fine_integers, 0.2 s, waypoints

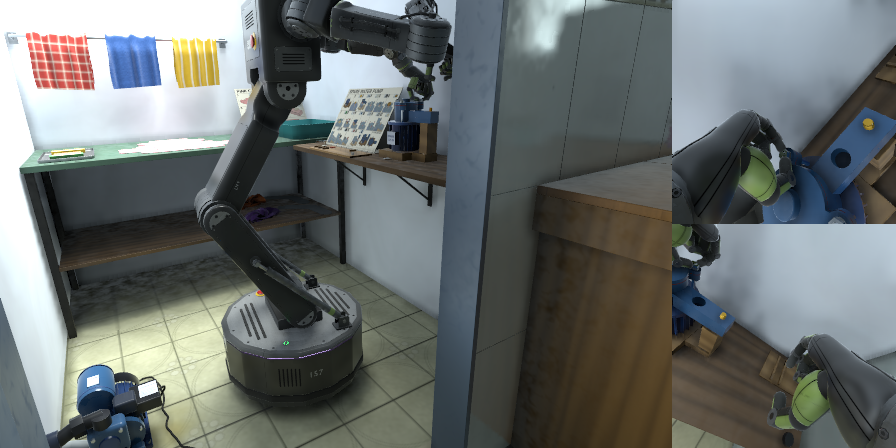R 473 -185 1036, 0 0 -100, 99 13 0, 23, tips 17 21 106, 17 73 107, 6 44 74, -10 40 66, -21 39 60. L 582 84 968, 0 1 -100, -99 15 0, 1, tips 18 -35 106, 18 -58 108, 6 -45 63, -10 -42 56, -22 -42 51. Base. Camera -329 -1296 1027, 35 88 -32, 93 -38 -3
47317,-18473,103567,20631,23632,22,2299,1676,2053,10615,1692,7319,10727,616,4385,7430,-964,3986,6585,-2085,3922,5989,58239,8438,96767,-20403,23777,47,146,1775,-3493,10604,1833,-5822,10754,604,-4455,6292,-978,-4204,5605,-2204,-4151,5089,0,0,0

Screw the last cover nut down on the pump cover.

47325,-18475,103553,20628,23628,11,2362,1680,2046,10616,1655,7397,10760,617,4386,7440,-970,3995,6563,-2064,3919,5988,58220,8447,96753,-20919,23329,68,114,1825,-3389,10606,1834,-5876,10757,604,-4433,6344,-993,-4152,5643,-2139,-4081,5127,2,0,-5
